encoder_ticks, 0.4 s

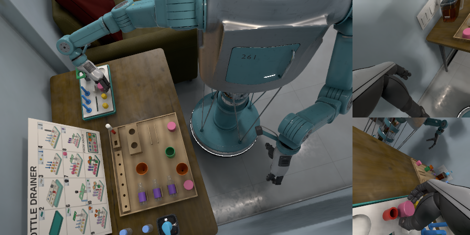R joints -43 40 65 56 97 -94 -130, 27 -640 804, 11 -7 -99, 64 77 2, 48, tips 15 15 125, 24 78 125, 7 78 125. L joints 37 8 -48 107 14 -108 51, 420 37 881, -28 0 -96, -96 0 28, 96, tips 15 12 123, 21 -106 124, 4 -106 125. Torso joints 330. Base. Camera 592 -231 1717, -39 -6 -92, 1 100 -7
1560,2498,2782,2681,3151,978,566,48,15,15,125,24,78,125,7,78,125,2470,2137,1506,3268,2203,820,2629,96,15,12,123,21,-106,124,4,-106,125,330,0,0,2048

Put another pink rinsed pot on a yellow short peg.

1515,2447,2813,2925,3160,978,737,50,15,14,125,24,79,125,7,80,125,2471,2137,1506,3267,2203,820,2628,96,15,12,123,21,-106,124,4,-106,125,330,0,0,2048
